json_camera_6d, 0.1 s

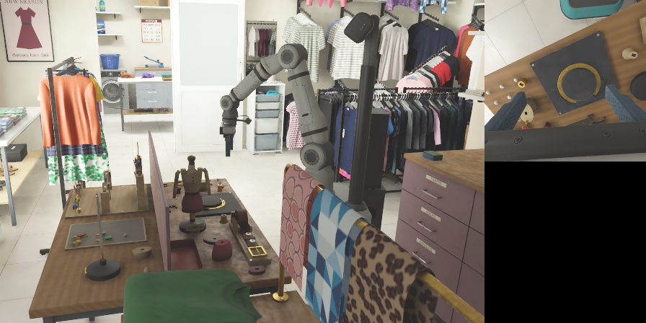R -59 -51 1973, -2 96 29, -8 29 -95, 110. Base. Camera 786, 2 -96 -29
{"arm": {"position": [-0.059, -0.051, 1.973], "rotation": [0.997, 0.039, -0.071, -0.079, 0.287, -0.955], "gripper": 0.110}, "base": [0.000, 0.000, 0.000]}

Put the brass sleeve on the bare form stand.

{"arm": {"position": [-0.059, -0.051, 1.973], "rotation": [0.997, 0.039, -0.071, -0.079, 0.287, -0.955], "gripper": 0.070}, "base": [0.000, 0.000, 0.000]}
